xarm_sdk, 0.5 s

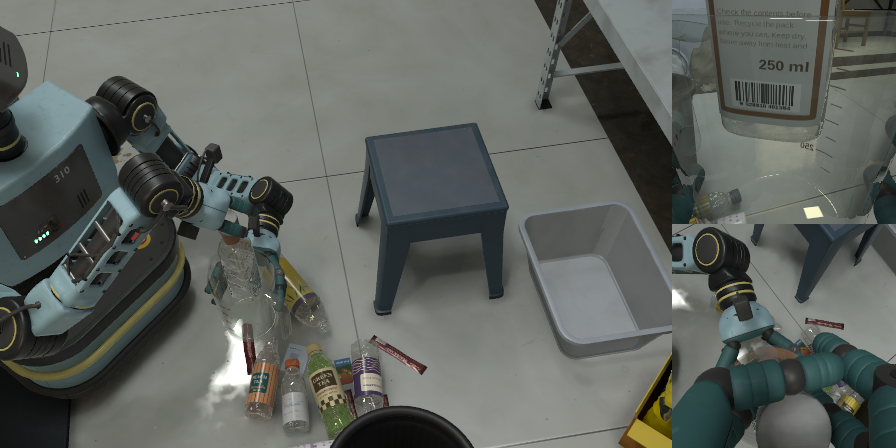R 464 121 550, 4 54 -84, 98 14 14, 0, tips 19 21 109, 19 25 135, -19 18 134, -19 -18 134. L 468 105 342, 46 -88 -10, -89 -46 -1, 112, tips 18 66 129, 19 -65 131, -19 -59 132, -19 60 132. Camera 1076 -372 1477, -40 48 -78, 80 59 -4
right.set_servo_cartesian([464.0, 121.3, 549.6, 170.4, -31.8, 103.1])
right.set_gripper_position(0)
right.move_thumb(18.6, 20.8, 108.7)
right.move_index(18.6, 24.8, 135.2)
right.move_middle(-18.6, 18.0, 134.4)
right.move_ring(-18.6, -18.1, 134.3)
left.set_servo_cartesian([468.0, 105.3, 342.2, -177.0, -84.5, -65.5])
left.set_gripper_position(850)
left.move_thumb(18.1, 65.7, 128.8)
left.move_index(18.6, -64.6, 130.9)
left.move_middle(-18.6, -59.1, 131.7)
left.move_ring(-18.6, 59.8, 132.0)

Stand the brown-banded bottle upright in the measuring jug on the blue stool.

right.set_servo_cartesian([462.6, 119.6, 467.4, 170.8, -31.8, 103.1])
right.move_thumb(18.6, 24.8, 104.4)
right.move_index(18.6, 9.3, 132.0)
right.move_middle(-18.6, 6.5, 130.8)
right.move_ring(-18.6, -7.7, 131.3)
left.set_servo_cartesian([467.8, 105.2, 342.4, -176.6, -84.6, -65.8])
left.set_gripper_position(756)
left.move_thumb(19.2, 40.7, 133.8)
left.move_index(18.6, -8.6, 131.9)
left.move_middle(-18.6, -0.1, 125.7)
left.move_ring(-18.6, 2.8, 129.0)
